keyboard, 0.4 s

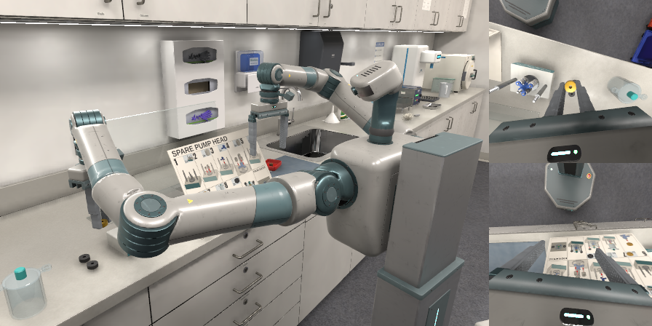R 86 380 1219, 0 100 0, -79 0 -61, 128. L -377 465 845, 0 100 -1, -31 -1 -95, 26. Base. Camera 615, 0 34 94, 100 0 0

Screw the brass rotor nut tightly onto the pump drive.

L> d18 r34 w55 q39 x6
